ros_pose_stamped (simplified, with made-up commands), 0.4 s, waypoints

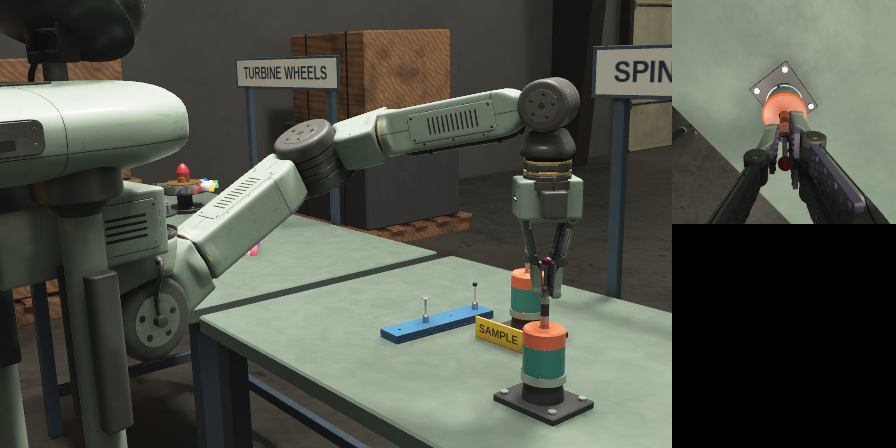R 667 -345 183, 0 0 -100, 69 -72 0, 9. Base. Camera -276 -879 502, 69 69 -21, 70 -71 -3
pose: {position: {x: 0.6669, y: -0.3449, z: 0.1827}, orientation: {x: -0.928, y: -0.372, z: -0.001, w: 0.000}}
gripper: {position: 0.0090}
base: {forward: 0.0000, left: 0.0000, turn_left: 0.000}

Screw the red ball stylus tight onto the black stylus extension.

pose: {position: {x: 0.6671, y: -0.3448, z: 0.1816}, orientation: {x: -0.999, y: 0.040, z: -0.002, w: 0.000}}
gripper: {position: 0.0000}
base: {forward: -0.0002, left: -0.0001, turn_left: 0.000}
